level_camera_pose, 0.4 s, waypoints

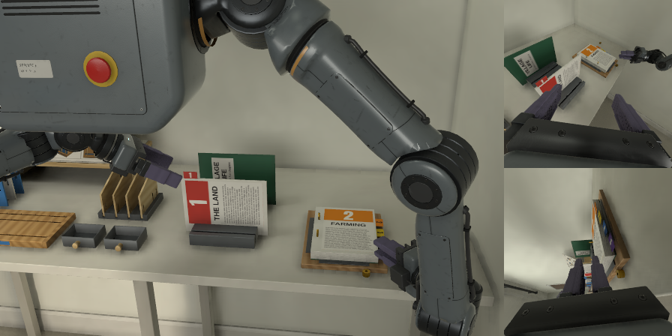R 254 604 920, -43 6 90, 14 99 0, 17. L -189 435 980, 78 56 26, 32 0 -95, 94. Base. Camera 673, -2 41 91, 100 4 0
R564651480457506590514599500017 L453609495578556526532500405094 B500500500

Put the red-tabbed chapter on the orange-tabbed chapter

R560642483443505582531594516029
